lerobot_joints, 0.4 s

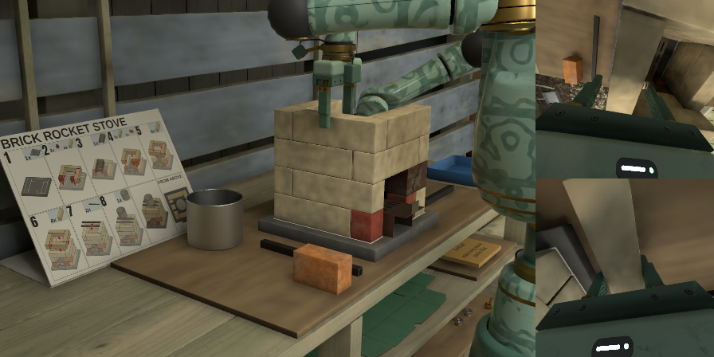R joints 68 27 -100 63 -122 72 20, 511 -212 47, 0 1 -100, 1 -100 -1, 49. L joints 89 31 -91 108 -129 106 43, 418 106 280, 0 0 -100, 0 -100 0, 76. Torso joints 426. Base. Camera -297 1232 528, 60 -75 -27, -78 -62 0
{"right_j1.pos": 68.3, "right_j2.pos": 26.6, "right_j3.pos": -99.8, "right_j4.pos": 62.7, "right_j5.pos": -121.5, "right_j6.pos": 72.3, "right_j7.pos": 20.3, "right_grip.pos": 44, "left_j1.pos": 88.5, "left_j2.pos": 31.2, "left_j3.pos": -91.2, "left_j4.pos": 107.8, "left_j5.pos": -128.9, "left_j6.pos": 106.4, "left_j7.pos": 42.8, "left_grip.pos": 69, "t1.pos": 426.5, "forward.pos": 0.0, "left.pos": 0.0, "turn_left.pos": 0.0}

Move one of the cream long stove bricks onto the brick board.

{"right_j1.pos": 67.4, "right_j2.pos": 25.7, "right_j3.pos": -99.6, "right_j4.pos": 60.7, "right_j5.pos": -121.3, "right_j6.pos": 71.3, "right_j7.pos": 19.7, "right_grip.pos": 35, "left_j1.pos": 85.6, "left_j2.pos": 31.3, "left_j3.pos": -92.3, "left_j4.pos": 108.4, "left_j5.pos": -131.0, "left_j6.pos": 104.1, "left_j7.pos": 44.7, "left_grip.pos": 69, "t1.pos": 426.6, "forward.pos": 0.0, "left.pos": 0.0, "turn_left.pos": 0.0}
